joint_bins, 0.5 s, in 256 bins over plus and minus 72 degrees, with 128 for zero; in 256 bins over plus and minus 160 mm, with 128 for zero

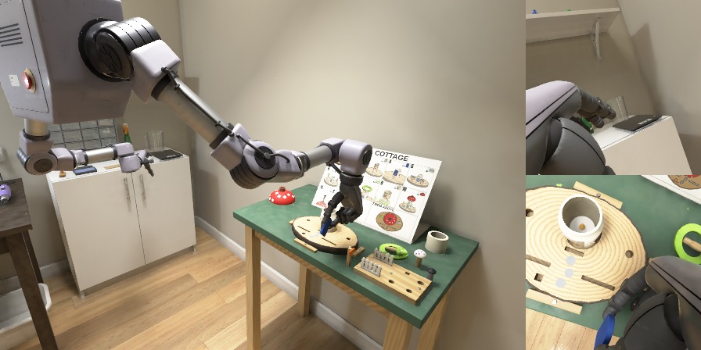R joints 22 38 67 38 -98 17, 411 -540 115, -58 36 -73, 63 -36 -68, 14, tips 15 27 124, 22 66 125, 5 45 62, -12 43 56, -28 40 50. L joints -10 24 100 127 44 -81, 500 453 108, 65 29 -70, -39 -66 -64, 96, tips 15 12 123, 26 -105 124, 5 -106 125, -16 -106 122, -40 -102 103. Torso joints 640. Base. Camera -332 -788 528, 79 52 -33, 55 -83 1

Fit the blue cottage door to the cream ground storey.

126 114 137 90 126 191 0 128 128 128 128 128 128 128 128 128 128 128 128 128 128 128 128 128 128 128 128 128 255 128 128 128 128 128 128 128 128 128 128 128 128 128 128 128 128 128 128 128
